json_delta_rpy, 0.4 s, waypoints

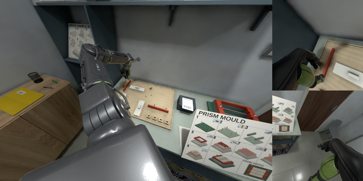R 330 -378 1211, 0 0 -100, 100 1 0, 96, tips 15 -12 123, 21 106 124, 4 106 125, -13 107 122, -28 104 102. L 267 749 937, 2 -19 -98, 14 -97 19, 22, tips 15 -28 125, 24 -66 126, 6 -65 125, -10 -40 66, -21 -39 59. Base. Head 66 43. Camera 54 77 1433, 30 67 -68, 91 -41 0

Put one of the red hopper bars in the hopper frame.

{"right": {"position": {"x": 0.2, "y": 0.0, "z": -0.1}, "thumb": {"thumb_x": 0.0, "thumb_y": 0.1, "thumb_z": 0.0}}, "left": {"position": {"x": 1.7, "y": 25.3, "z": -27.1}, "rotation": {"roll": 7.5, "pitch": 1.8, "yaw": 24.2}, "thumb": {"thumb_x": 0.1, "thumb_y": 0.0, "thumb_z": 0.0}, "index": {"index_x": 0.0, "index_y": 0.1, "index_z": 0.0}, "middle": {"middle_x": -0.4, "middle_y": -0.4, "middle_z": -0.2}, "ring": {"ring_x": 0.0, "ring_y": -0.1, "ring_z": 0.0}, "little": {"little_x": 0.3, "little_y": 0.1, "little_z": 0.0}}, "base": {"forward": 0.0, "left": -0.1, "turn_left": 0.0}}
